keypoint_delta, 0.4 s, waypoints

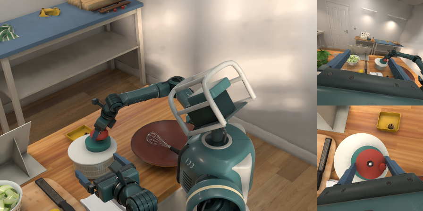R -325 1165 1582, -43 88 19, 40 -1 92, 82. L -201 777 898, -60 7 79, 80 4 60, 110. Base. Camera 1345, -3 55 84, 100 5 0

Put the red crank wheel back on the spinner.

R500509500503500510497500491 B500500500
